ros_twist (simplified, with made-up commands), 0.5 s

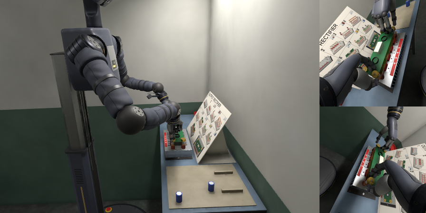R 395 -34 959, 0 -1 -100, 11 99 -1, 30, tips 15 25 124, 24 70 126, 6 70 125, -10 41 65, -22 39 58. L 390 182 961, 0 0 -100, -77 64 0, 30, tips 15 -24 124, 24 -69 125, 7 -70 125, -10 -40 64, -21 -39 59. Base. Camera 369 -1039 1475, -3 95 -32, 100 2 -4

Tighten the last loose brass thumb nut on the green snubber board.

right_twist: {linear: {x: 0.002, y: 0.000, z: 0.000}, angular: {x: 0.00, y: 0.00, z: 1.89}}
right_gripper: {position: 0.030}
right_thumb: {thumb_x: 0.000, thumb_y: 0.000, thumb_z: 0.000}
right_index: {index_x: 0.000, index_y: 0.000, index_z: 0.000}
right_middle: {middle_x: 0.000, middle_y: 0.000, middle_z: 0.000}
right_ring: {ring_x: 0.000, ring_y: -0.001, ring_z: 0.002}
right_little: {little_x: 0.000, little_y: 0.000, little_z: 0.002}
left_twist: {linear: {x: -0.002, y: 0.002, z: -0.001}, angular: {x: -0.01, y: 0.00, z: 1.63}}
left_gripper: {position: 0.030}
left_thumb: {thumb_x: 0.000, thumb_y: 0.000, thumb_z: 0.000}
left_index: {index_x: 0.000, index_y: 0.000, index_z: 0.000}
left_middle: {middle_x: 0.000, middle_y: 0.000, middle_z: 0.000}
left_ring: {ring_x: 0.000, ring_y: 0.000, ring_z: 0.002}
left_little: {little_x: 0.000, little_y: 0.000, little_z: 0.000}
cmd_vel: {linear: {x: 0.000, y: 0.000}, angular: {z: 0.000}}
